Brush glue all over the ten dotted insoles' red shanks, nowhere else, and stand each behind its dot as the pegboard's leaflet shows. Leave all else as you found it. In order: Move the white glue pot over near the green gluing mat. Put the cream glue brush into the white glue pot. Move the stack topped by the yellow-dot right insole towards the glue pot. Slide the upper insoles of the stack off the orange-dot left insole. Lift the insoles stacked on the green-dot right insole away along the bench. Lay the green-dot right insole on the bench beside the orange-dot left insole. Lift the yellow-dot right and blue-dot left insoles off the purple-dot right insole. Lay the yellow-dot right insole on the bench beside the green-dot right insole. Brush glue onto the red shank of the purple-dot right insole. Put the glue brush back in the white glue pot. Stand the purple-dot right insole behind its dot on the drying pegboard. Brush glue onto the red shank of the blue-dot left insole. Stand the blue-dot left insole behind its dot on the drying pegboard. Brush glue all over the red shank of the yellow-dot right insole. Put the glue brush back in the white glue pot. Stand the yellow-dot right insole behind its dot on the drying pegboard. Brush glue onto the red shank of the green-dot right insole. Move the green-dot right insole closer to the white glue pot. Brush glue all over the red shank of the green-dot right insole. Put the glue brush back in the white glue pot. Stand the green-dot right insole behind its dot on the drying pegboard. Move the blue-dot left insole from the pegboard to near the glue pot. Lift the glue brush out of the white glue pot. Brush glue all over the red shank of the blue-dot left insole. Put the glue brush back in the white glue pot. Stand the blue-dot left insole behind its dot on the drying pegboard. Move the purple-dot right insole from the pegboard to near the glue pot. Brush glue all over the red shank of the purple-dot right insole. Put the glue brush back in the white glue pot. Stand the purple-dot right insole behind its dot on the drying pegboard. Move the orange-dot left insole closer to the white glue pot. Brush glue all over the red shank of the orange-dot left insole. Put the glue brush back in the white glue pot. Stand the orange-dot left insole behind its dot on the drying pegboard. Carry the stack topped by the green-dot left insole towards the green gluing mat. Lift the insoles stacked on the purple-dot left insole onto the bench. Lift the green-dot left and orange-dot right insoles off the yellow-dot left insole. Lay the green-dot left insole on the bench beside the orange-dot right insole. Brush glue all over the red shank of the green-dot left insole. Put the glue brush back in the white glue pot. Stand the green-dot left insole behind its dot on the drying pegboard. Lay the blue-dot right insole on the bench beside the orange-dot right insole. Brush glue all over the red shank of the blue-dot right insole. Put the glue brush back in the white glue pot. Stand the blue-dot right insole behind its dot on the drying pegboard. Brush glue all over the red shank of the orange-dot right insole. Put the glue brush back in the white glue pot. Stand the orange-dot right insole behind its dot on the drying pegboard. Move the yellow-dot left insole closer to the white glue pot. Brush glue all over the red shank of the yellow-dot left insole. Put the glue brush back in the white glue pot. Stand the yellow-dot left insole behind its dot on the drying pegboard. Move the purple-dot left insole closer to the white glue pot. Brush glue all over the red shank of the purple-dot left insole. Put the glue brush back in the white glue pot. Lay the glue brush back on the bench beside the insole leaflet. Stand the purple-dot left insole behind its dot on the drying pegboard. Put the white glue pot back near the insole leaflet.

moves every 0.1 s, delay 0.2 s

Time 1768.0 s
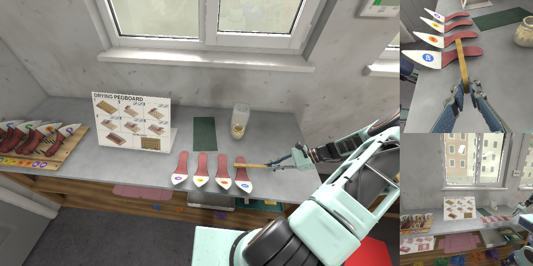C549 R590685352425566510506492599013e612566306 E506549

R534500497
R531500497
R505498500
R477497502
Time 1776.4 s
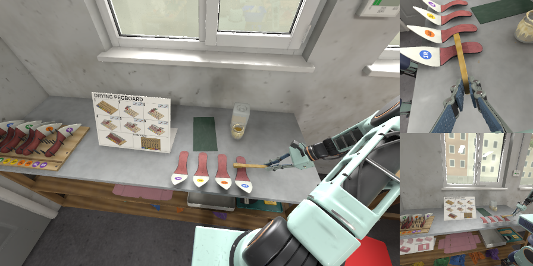C549 R590684352434575510505492599013e607558306 E506549

R534499497500500499500
R530500497
R505498500
R478497502
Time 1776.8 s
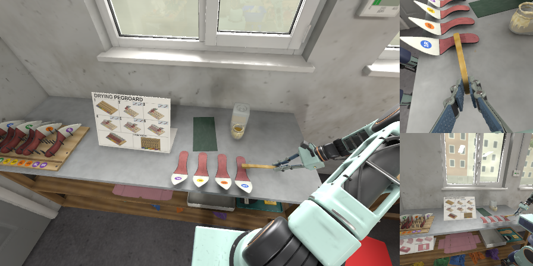C549 R602684352435576510505491599013e610561305 E506549

R464498503
R466500503
R480502501
R498502500500500500500
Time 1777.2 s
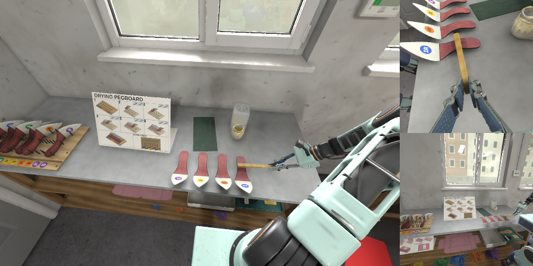C549 R593684352436576510505491599013e608558306 E506549

R515501499
R528500498
R534500498500501499500
R531500497
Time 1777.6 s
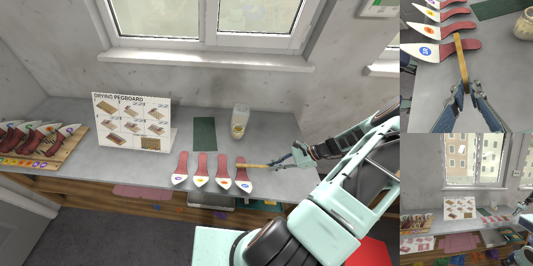C549 R594684352436576510505491599013e607558306 E506549

R505499499
R477497502
R464498504
R466500503
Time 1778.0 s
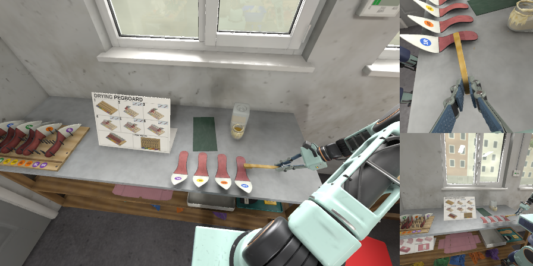C549 R601684352436576511506491599013e610561305 E506549

R481502501
R497502500
R515501499500500500500
R528500498499500499500
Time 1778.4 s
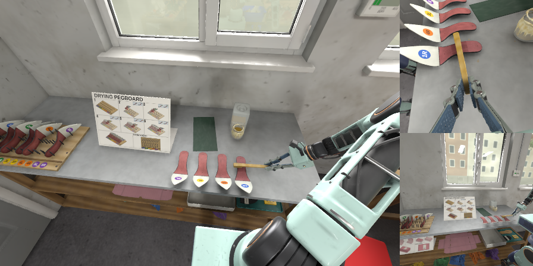C549 R590684352437577510506491599013e606556307 E506549

R534500497
R531500497500500499500
R504499499e503500496
R477497502
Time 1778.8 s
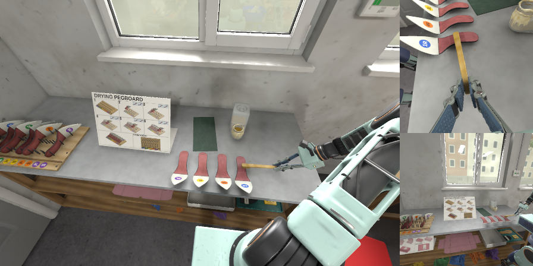C549 R602684352437577510506492600013e608560306 E506549

R465497504
R467500503
R480502501
R497502500
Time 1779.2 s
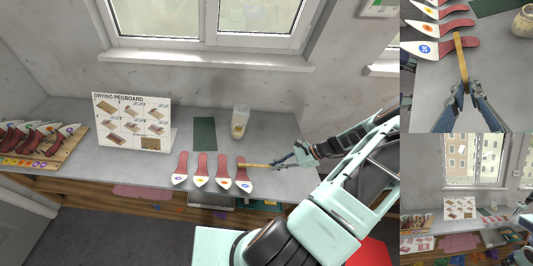C549 R593683352438578510506492599013e607556306 E506549

R515501499500500500500
R528501498
R535500497500500499500
R531500497
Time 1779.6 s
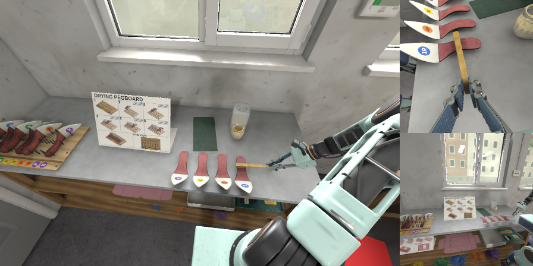C549 R594684352438578510506492600013e606556306 E506549

R506498500
R477497502
R463498503
R466500503
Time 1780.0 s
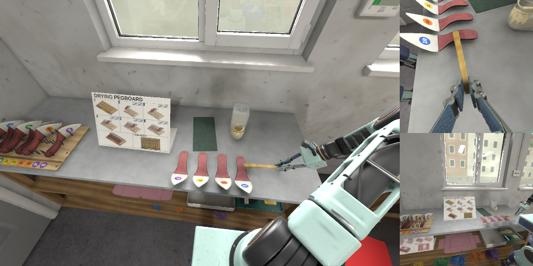C549 R601684352439578510506492600013e609559305 E506549

R481502501500500500500
R498502500
R515501499500500500500
R528500498
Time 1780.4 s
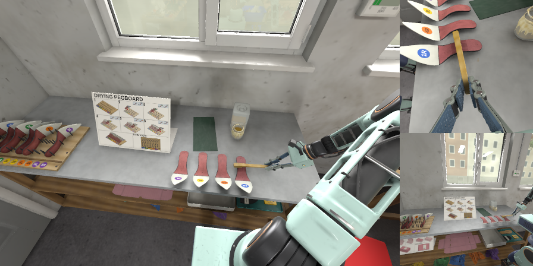C549 R590684352440579510506492599013e605554307 E506549

R534500499
R530500497502500499500
R506500485510500498500
R484499474517500498500
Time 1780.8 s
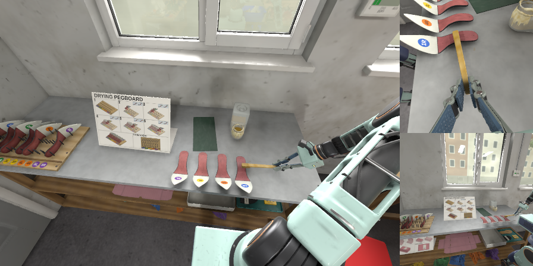C549 R602684352440579510506492599013e608558306 E506549

R483498479513500499500
R494498492505500500500
hold
hold
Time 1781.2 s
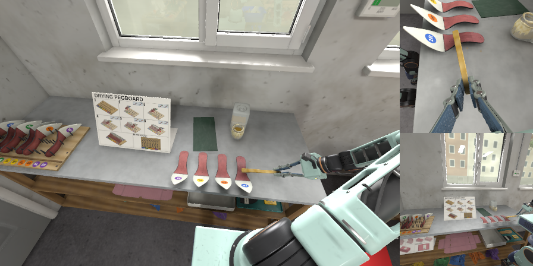C549 R599684345441577525506474596013e613553294 E506549

R490505489495500500500
R480509481492500500500
R475507487494500500500
R477503496497500500500
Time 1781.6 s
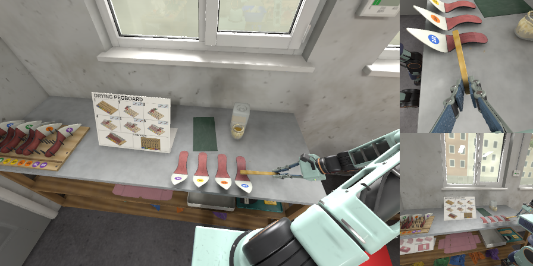C549 R596685341441578521505478597013e612552294 E506549

R486502500
R498502500500500499500
R511501499
R520500499
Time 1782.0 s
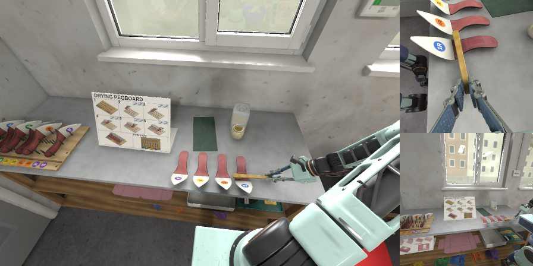C549 R588687339442579518505482598013e610550297 E506549

R524500498
R521500498500500499500
R504498500
R484497501
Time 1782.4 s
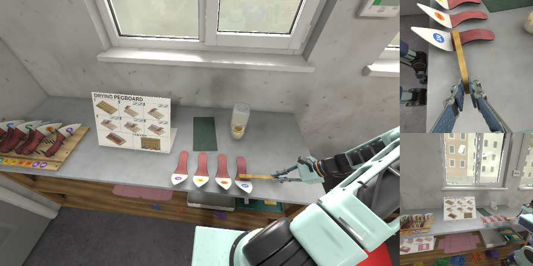C549 R597687339442580518505482598013e611552296 E506549

R475498502
R476500502
R487502502
R499503501500500500500
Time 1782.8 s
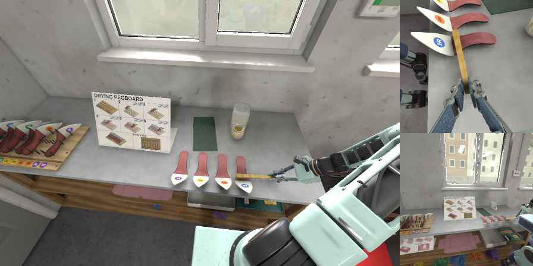C549 R591686339443580518505482598013e610550296 E506549

R511501499
R520500498500501499500
R524500498
R521500498
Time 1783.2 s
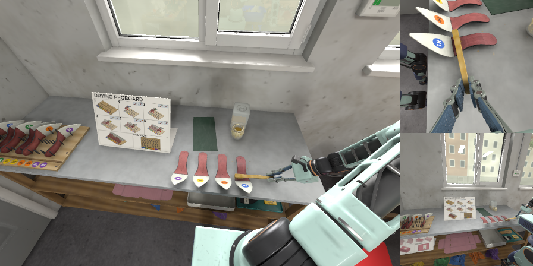C549 R592687339443580518505482598013e610550297 E506549

R504498500
R484497501
R474498502
R476500502e496494501
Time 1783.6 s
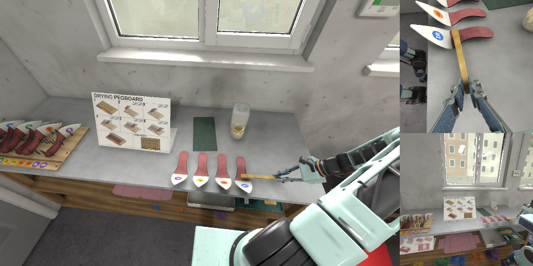C549 R597686339444581518506482598013e611551296 E506549

R486502501e499499500
R498502500500500499500e501501499
R511501499
R520500499
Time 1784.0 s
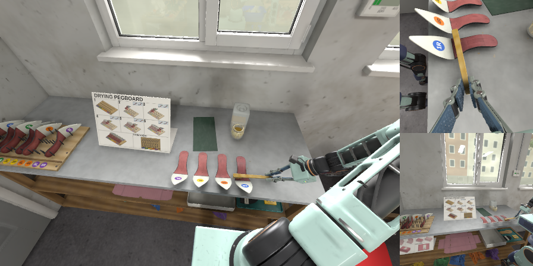C549 R588686339444581518506482598013e609549296 E506549

R524500498
R521500498
R504498500500500499500
R485497501
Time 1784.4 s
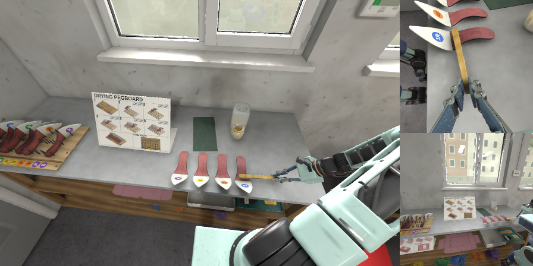C549 R597687339445581518506482598013e610550295 E506549

R475498502
R475501502
R486502502
R499502500
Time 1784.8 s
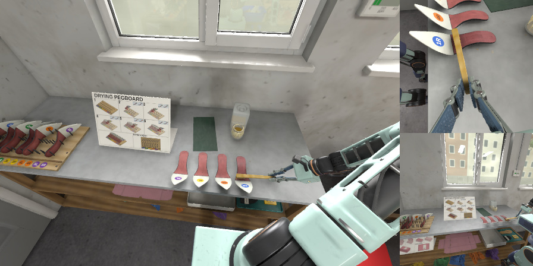C549 R590686339446582518505482598013e609548296 E506549

R511501499
R520500498500501499500
R524500498
R522500498500500499500
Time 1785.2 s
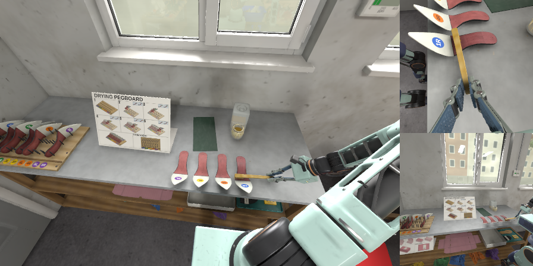C549 R591687339446582518505482598013e609549296 E506549

R504498500
R484497501
R474498502
R476500502
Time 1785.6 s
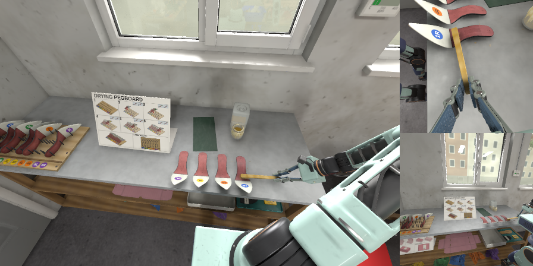C549 R596686339447583518506482598013e610549295 E506549

R486502501
R499502500500500500500
R511501500
R520500499
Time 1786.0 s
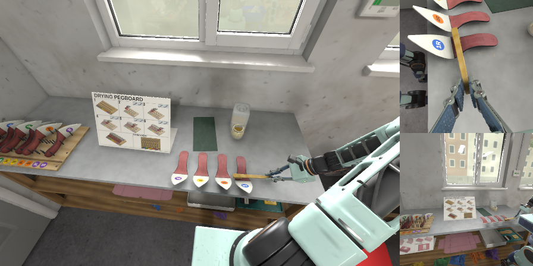C549 R588686339447583518505482598013e608547296 E506549

R524500498499500499500
R521500498
R503498500
R485497501
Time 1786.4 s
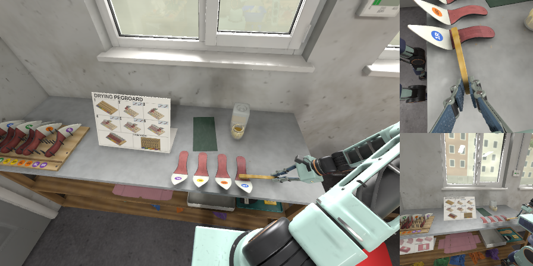C549 R597686339448583518505482598013e609549296 E506549

R475498502
R476500502
R486502501500500500500
R498502500
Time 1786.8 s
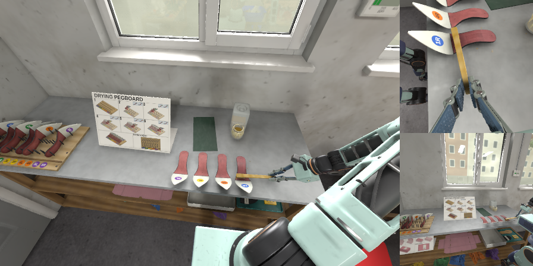C549 R592686339448584518505482598013e607547296 E506549

R511501499
R520501498500500499500
R522500498
R520500499
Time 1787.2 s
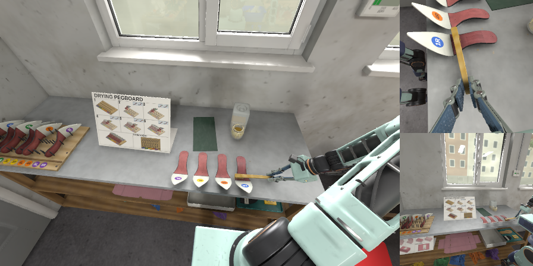C549 R592686339449584518505482598013e607547297 E506549

R512500499500501499500
hold
hold
hold
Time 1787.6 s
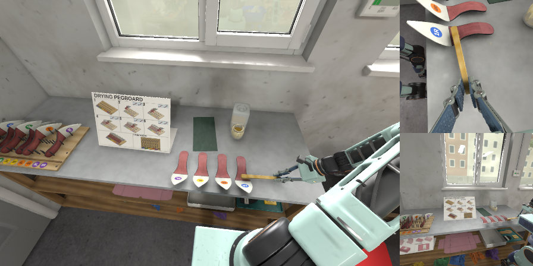C549 R598687338450584518506482598013e608548296 E506549

hold
hold
R491498501
R482497502
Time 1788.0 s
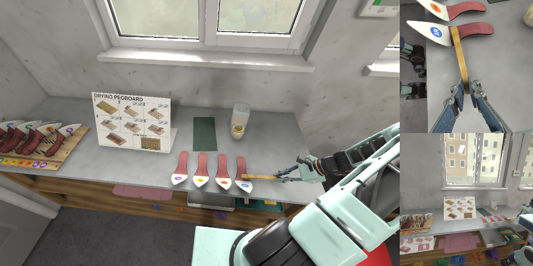C549 R598686339450585518506482598013e608548296 E506549

R477499502
R477501501
R486501501
R498502500
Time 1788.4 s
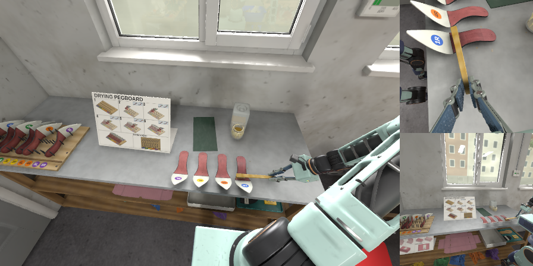C549 R591686339450585518506482598013e607546296 E506549

R511501499
R520500498500500500500
R524500498500500499500
R521500499
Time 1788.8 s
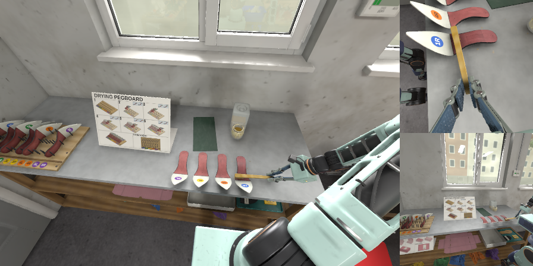C549 R591686339450585518506482598013e606546297 E506549

R504498500
R484497501
R475498502
R476501502
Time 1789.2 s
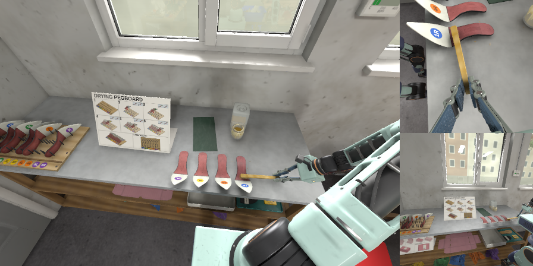C549 R596686339451585518506482598013e607547296 E506549

R486502501500500500500
R498502500
R511501499
R520501498500500499500
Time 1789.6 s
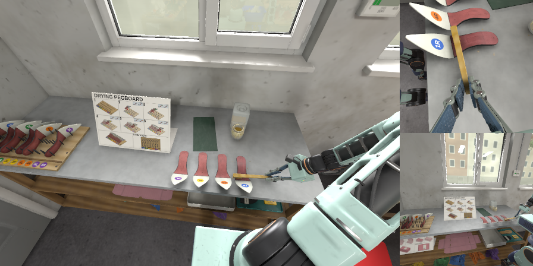C549 R588686339451586518505482598013e605545297 E506549

R524500498
R522499499
R504498500
R484497501
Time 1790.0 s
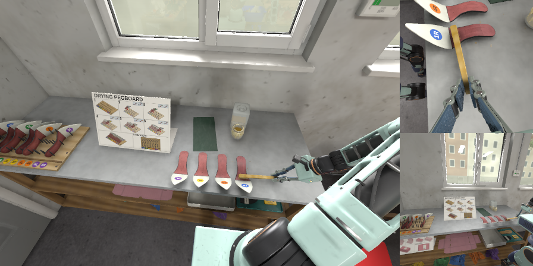C549 R597686339452586518505482598013e607546297 E506549

R474498502500500499500
R476500502
R486502501
R499502500500500500500
